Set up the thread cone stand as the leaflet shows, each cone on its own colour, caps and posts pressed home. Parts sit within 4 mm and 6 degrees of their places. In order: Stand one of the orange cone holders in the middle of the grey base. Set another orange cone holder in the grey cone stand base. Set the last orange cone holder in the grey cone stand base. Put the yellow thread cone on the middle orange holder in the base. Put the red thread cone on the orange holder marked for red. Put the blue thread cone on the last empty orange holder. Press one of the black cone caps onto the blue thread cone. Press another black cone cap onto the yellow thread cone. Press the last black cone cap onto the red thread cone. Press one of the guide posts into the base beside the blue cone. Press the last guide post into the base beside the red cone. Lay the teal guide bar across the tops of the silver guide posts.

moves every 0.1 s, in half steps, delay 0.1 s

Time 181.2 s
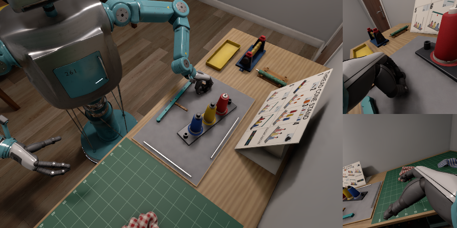C557 R409663315576550542549500413096t515488623i521606624m504606625e295658341 L547713421521592468416500445008t517471607i518437608m506457573e509644490

Lm500500497
Lt502484492i502515492m500500497
Lt501490496i496510495m500500497
Lt501491497i495509496m500500497
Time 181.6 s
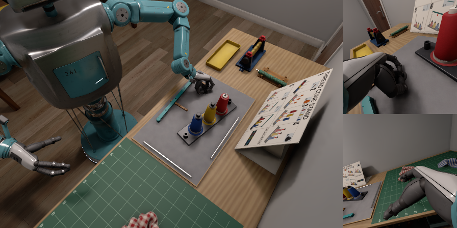C557 R409663315576550542549500413096t515488623i521606624m504606625e295658341 L546713421521592468416500445003t517467605i524441607m506457570e509644490

Lt502491496i499510495m500500497
Lt501493496i502509495m500500497
L501496498t501494497i502507496m500500497
L504474495500504500500t500494497i501507496
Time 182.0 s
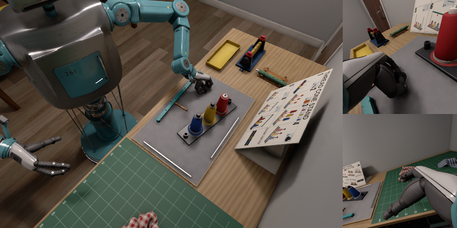C557 R409663315576550542549500413096t515488623i521606624m504606625e295658341 L546713421521592468416500445003t518467606i519440607m506457566e509644490

L507448490500508500500m500499498
L516428473500520500500
L526420455500532500500
L532416447500538500500
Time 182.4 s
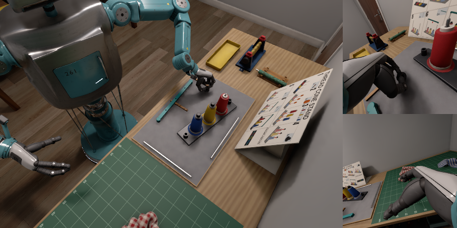C557 R409663315576550542549500413096t515488623i521606624m504606625e295658341 L548704418519592467413500451004t518467606i519440607m506456563e510639491

L535416446500538500500
L533416445500540500500
L533418443498540499500
L533426443498540499500e511502478
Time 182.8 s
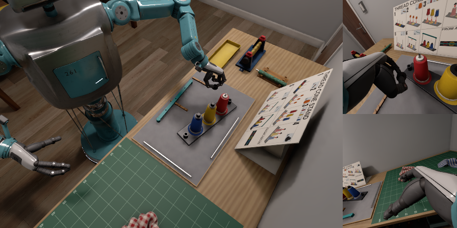C557 R409663315576550542549500413096t515488623i521606624m504606625e295658341 L554687407509593463403500477004t518467606i519440607m506456563e511635490

L533442443500540500500e513512468
L533476445501534498500
L529508452501528498500t499495497m500499499
L517516472500516500500t499494496i501508495
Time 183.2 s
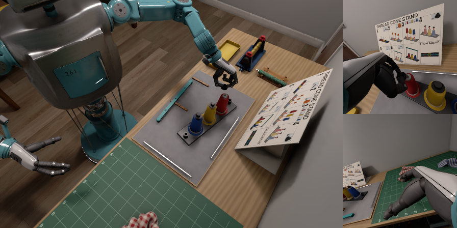C557 R409663315575550542549500413096t515488623i521606624m504606625e295658341 L561675395499592462400500504004t518467606i519440607m506456563e513638484

Lt499494497
Lt499495497
hold
hold
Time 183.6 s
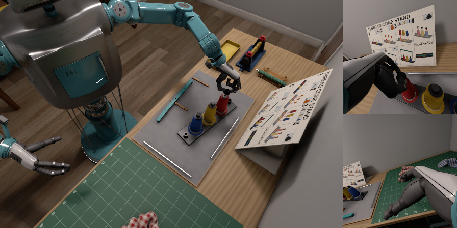C557 R409663315576550542549500413096t515488623i521606624m504606625e295658341 L563677391496592462401500511004t517467606i518440607m506455562e514641481

L500510500
L499520502
L498524501
L500520500
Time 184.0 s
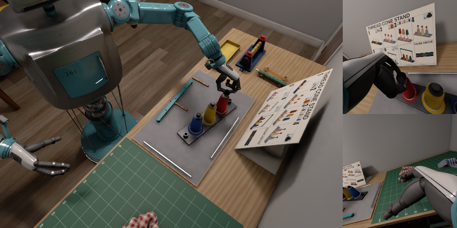C557 R409663315576550542549500413096t515488623i521606624m504606625e295658341 L563679391496592462401500511004t517467606i518440607m506455562e514641481

L500512500
Lt499494497i502509495
Lt499495497i502508495
L500500500
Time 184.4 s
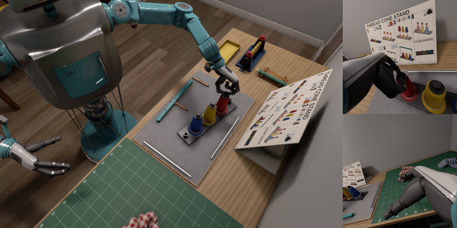C557 R409663315575550542549500413096t515488623i521606624m504606625e295658341 L563682391496592462401500511004t517467606i518440607m506455562e513642481

hold
L500506500
L500514500
L500520500
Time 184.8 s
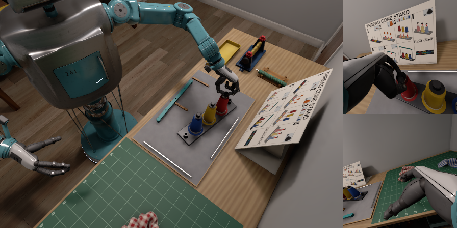C557 R409663315576550542549500413096t515488623i521606624m504606625e295658341 L563682391496592462401500511004t516467605i519439607m506455562e513642481

L500522500
L500528500t499494497i501510495
L500532500t499492496i501512494
L500532500t502489495
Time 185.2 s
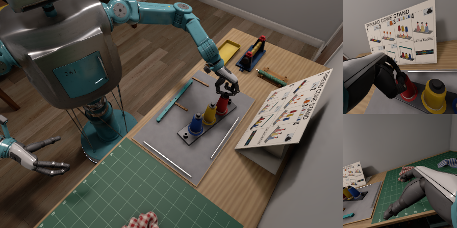C557 R409663315576550542549500413096t515488623i521606624m504606625e295658341 L563683391497592461401501511004t516466605i519439606m506455562e513643481

L500532500t503487494i502514493
L500526500t503486493i503516492
L500514500503500503500t503485493i503517492
L500504500
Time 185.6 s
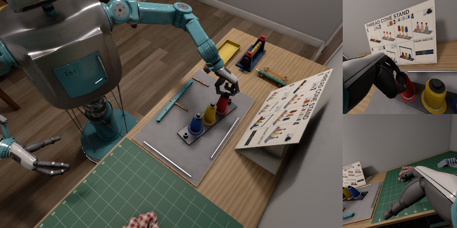C557 R409663315576550542549500413096t515488623i521606624m504606625e295658341 L563683391497592461401501511004t517466605i518439606m506455562e513643481

L499494498
L499492498
Lt501484491i501516490
hold
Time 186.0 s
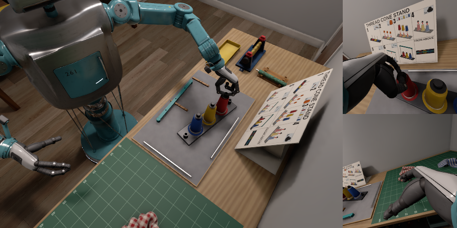C557 R410663315575550542549500413096t515488623i521606624m504606625e295658341 L563683392496593463401500511004t518467606i520440608m506455562e513642481

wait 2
L499498498
L499500498t502487493i502512492
L499502498t500496498i500505498
Lt500501500i499500500
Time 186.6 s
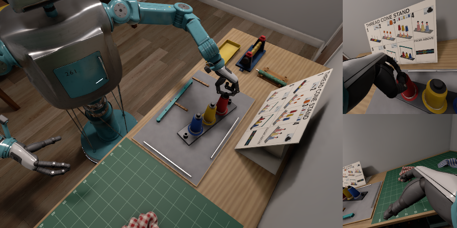C557 R409663315575550542549500413096t515488623i521606624m504606625e295658341 L563683392496592462401500511004t518466606i521440608m506455562e513642481

Lt500502500i498498500
Lt500503501i500498500
Lt500503501i500497500
Lt500505502i500496500
